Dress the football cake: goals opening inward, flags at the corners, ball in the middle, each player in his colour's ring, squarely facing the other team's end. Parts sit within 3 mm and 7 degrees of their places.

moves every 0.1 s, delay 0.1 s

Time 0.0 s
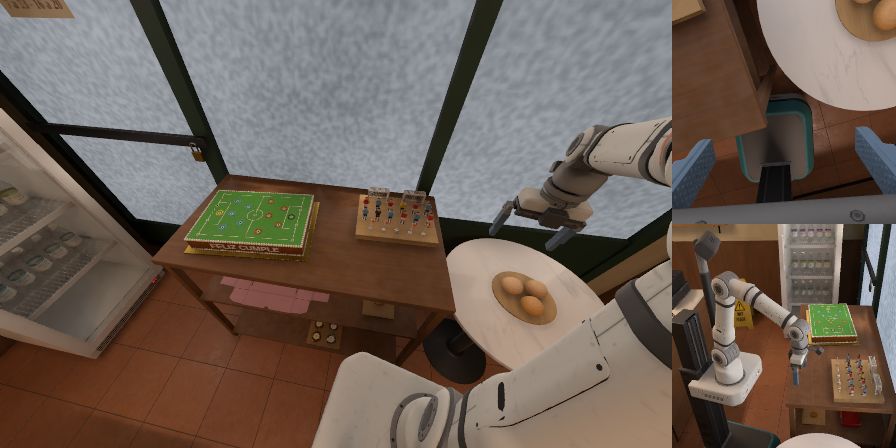C546 R612605332500600500592500462110e561516260

hold
B500500501
B500500505
B500500511
B500500520
B500500528
R499500500 B500500536
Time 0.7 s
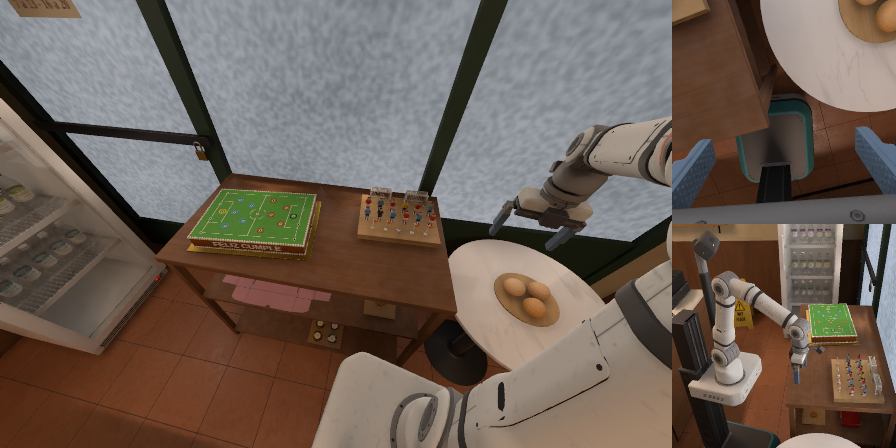C546 R612605332500600500592500462110e561517260

B500501543
B500501550
B500501558
R499500501 B500502565
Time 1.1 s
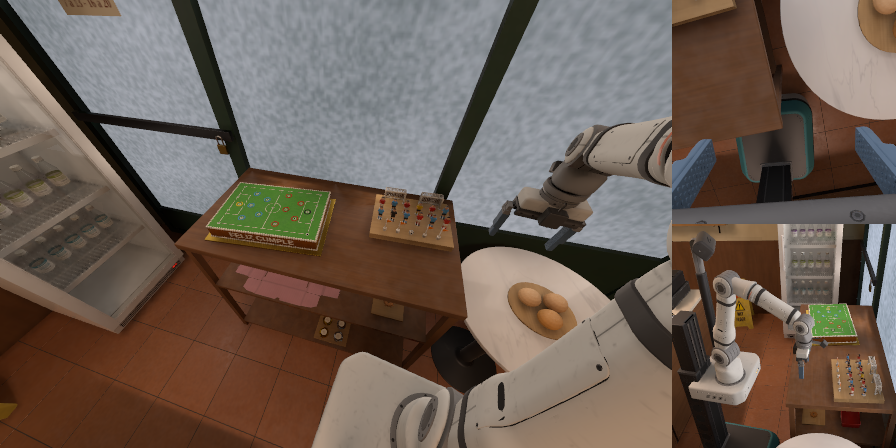C546 R612605332500600500592500462110e561517260

B501502572
B501502578
B501503583
B500504588
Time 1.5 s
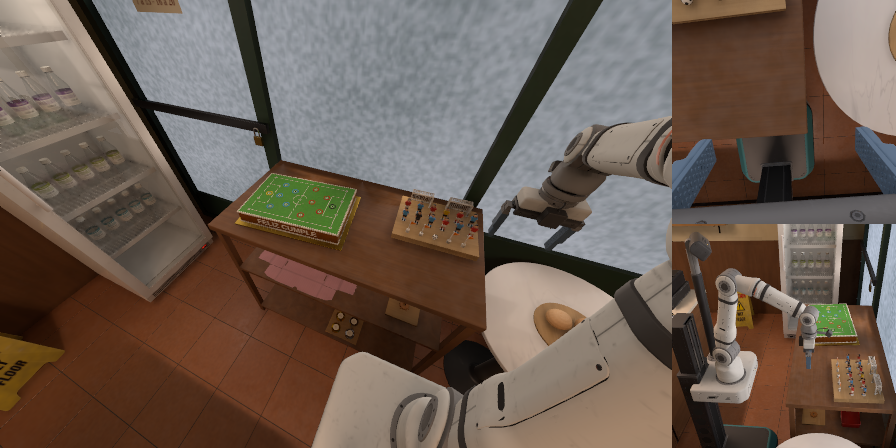C546 R611605332500600500592500462110e561516260

B500505595
R499500501 B500506601
B500506606
R499500500500499500500 B501507609
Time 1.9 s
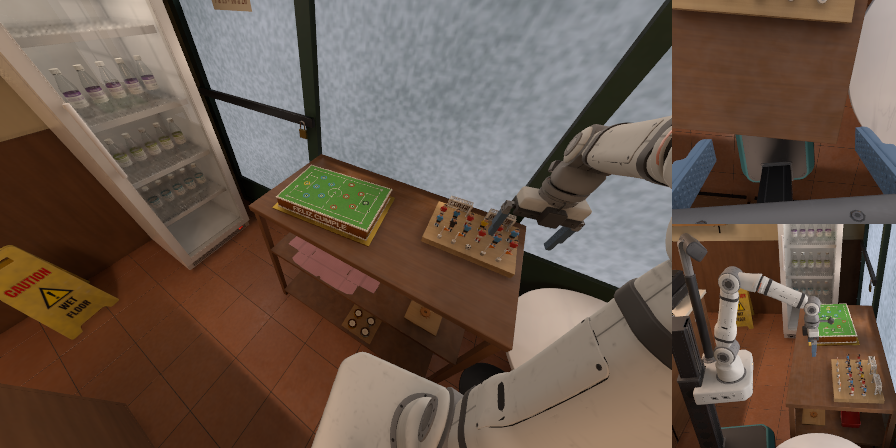C546 R611605333500600500592500462110e561517260

B501508613
B501510614
B501511616
B501512619
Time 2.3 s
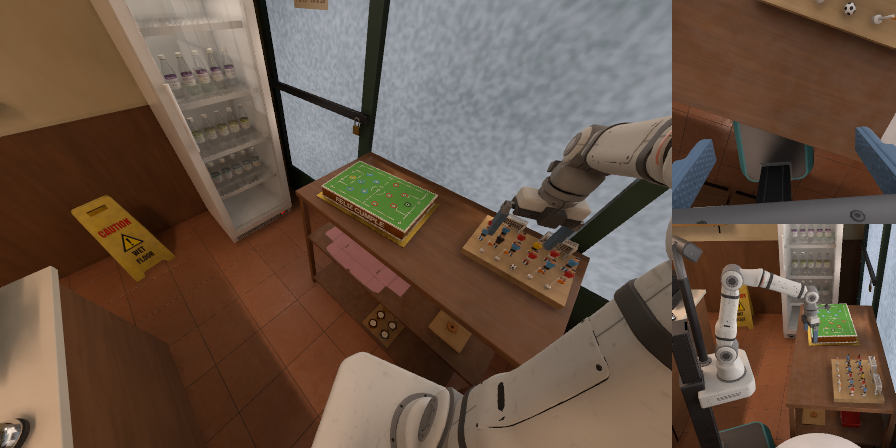C547 R611605332500600500593500463110e561516260

B502514621
B503515621
R500500501 B503516623
B505518621
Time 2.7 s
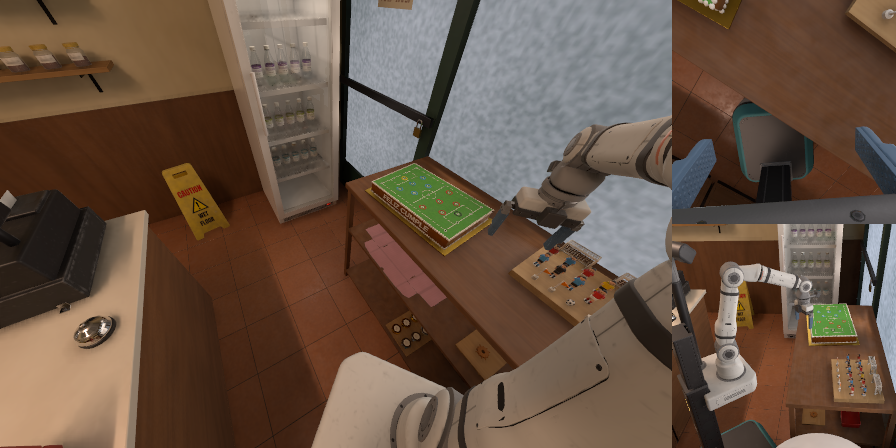C547 R611605333500600499593500463110e561516260

R499500501 B506520617
B503517612
B502518612
B505523604
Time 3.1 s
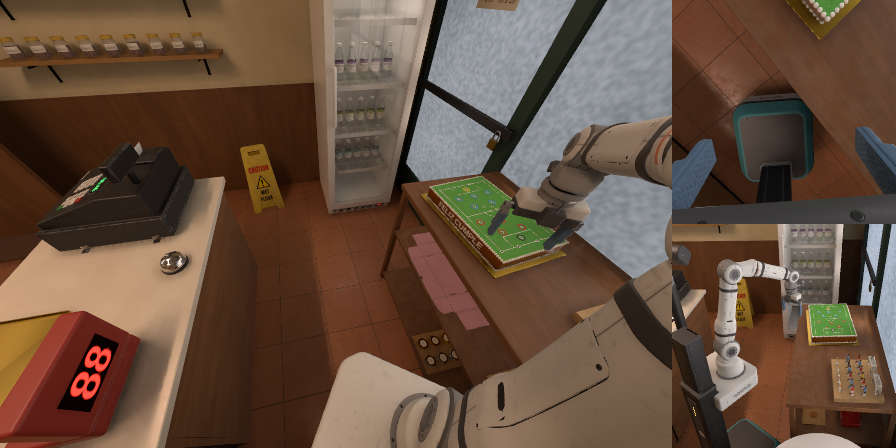C546 R611605333500600500593500463110e561517261

B503521597
B499517596
B502523591
R497502507 B501525583
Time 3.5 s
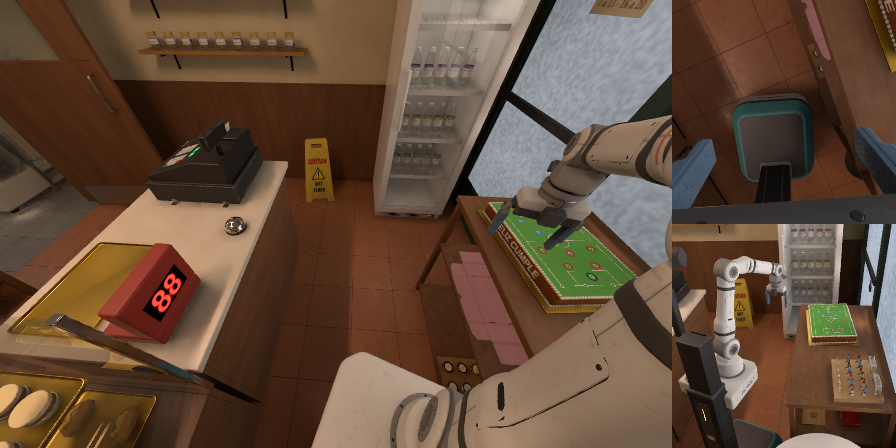C546 R611605334500600501593501463110e560517262

B498521581
B498524584
B499528576
B496525575
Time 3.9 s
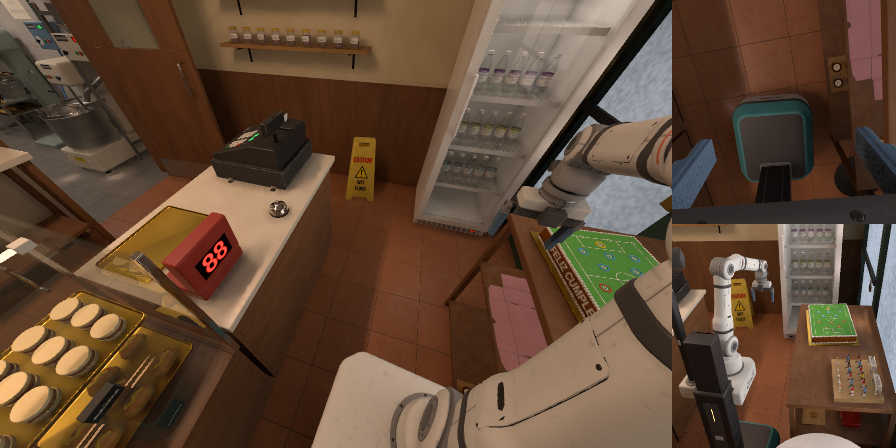C546 R611605333500600500593500463110e561516260

B497527581
B501532566
B499529553
R504500496 B497528551
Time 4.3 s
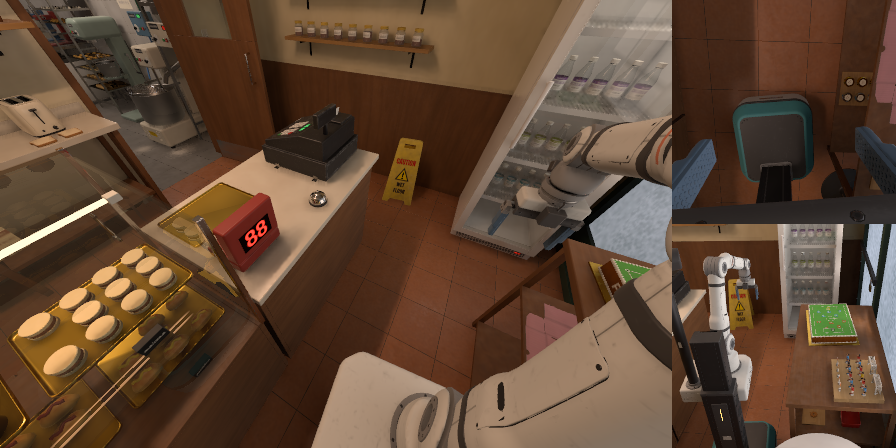C547 R612605332500600499593499463110e562516257

R503497493501501500500 B498530553
B498531557
B500531560
B502532555
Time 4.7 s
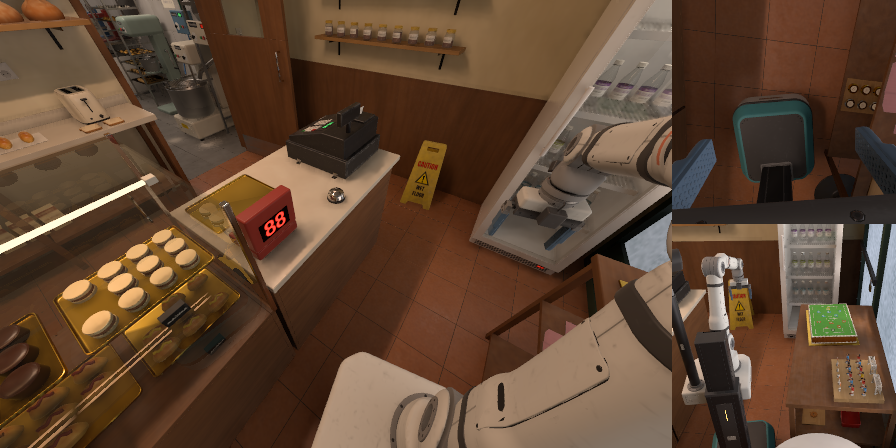C547 R611605332500600499592499462110e561516259

B504532547
R499502503 B504531535
B505531529
R501500499 B506532519
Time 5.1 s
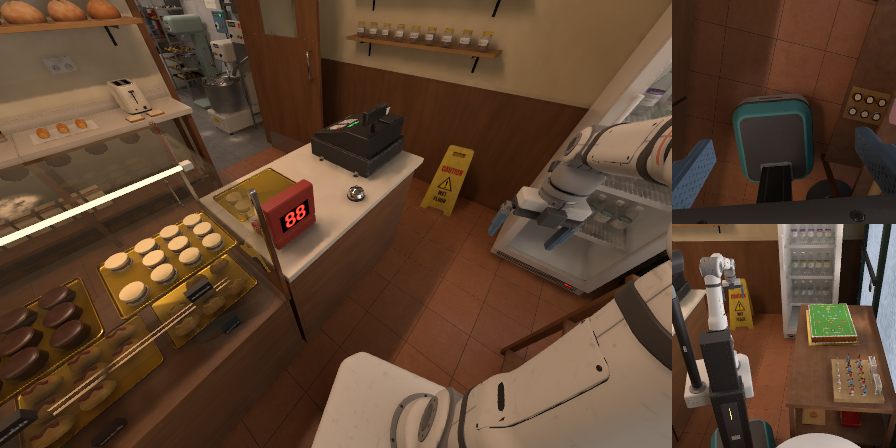C546 R611605333500600500592500462110e560517260

hold
B509532503
R501499498 B518532500
B530532493
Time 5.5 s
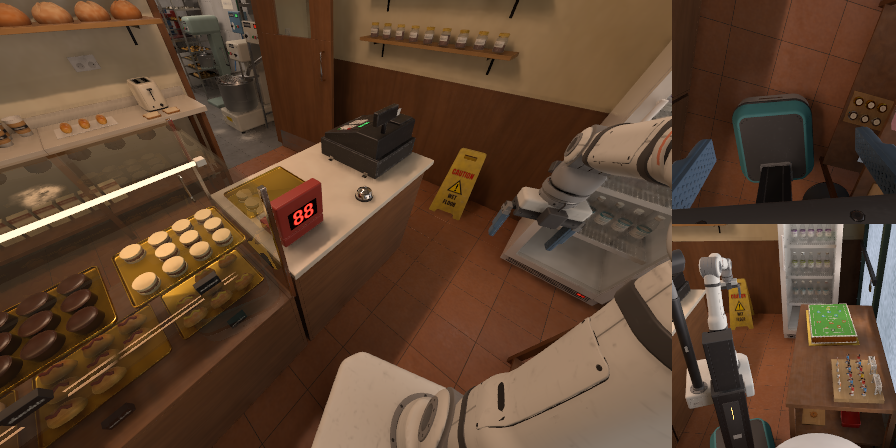C546 R611605333500600500593500462110e560517260

B540530484
B546529482
B548528482
B547528482
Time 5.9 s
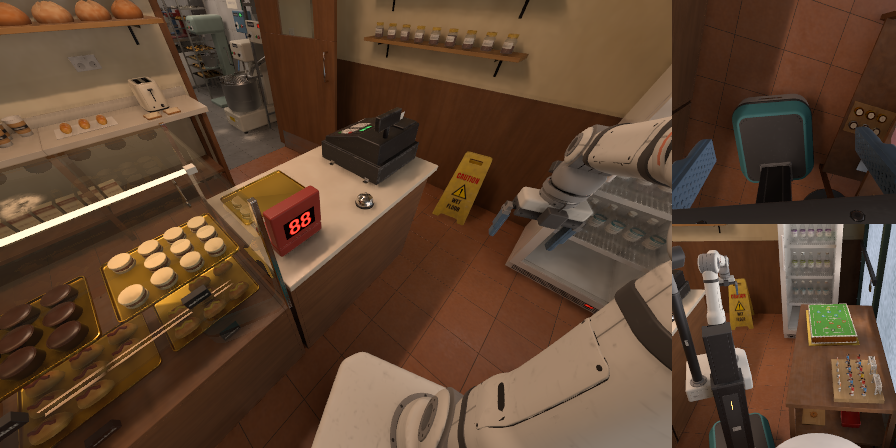C546 R612605332500600500593500462110e560516258

B543527482
B535527482
B523527482
hold
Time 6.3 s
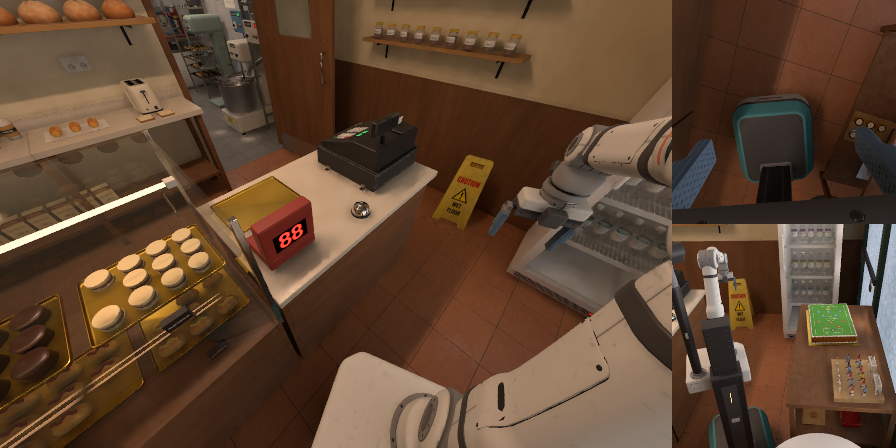C547 R612606332500600499593500462110e560516258

hold
hold
hold
hold
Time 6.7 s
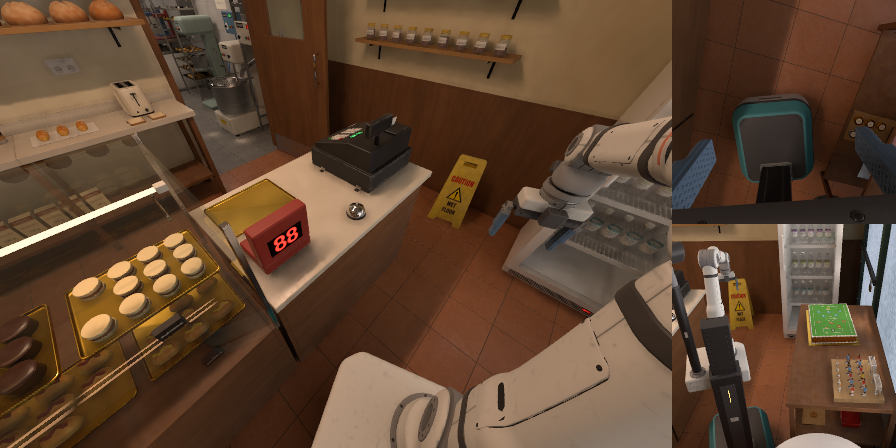C546 R612605332500600500593500462110e560516260

hold
hold
hold
hold
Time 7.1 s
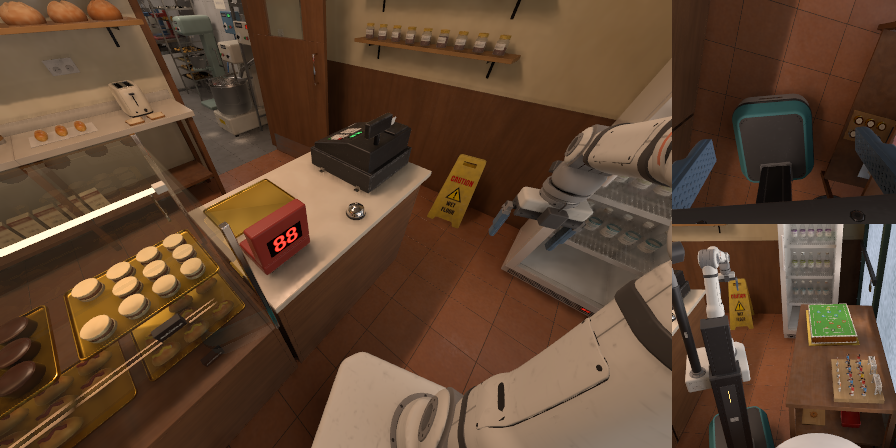C546 R612605332500600500593500462110e560516260

hold
B501500498
B503500489
B508500474
R501500500 B514499455
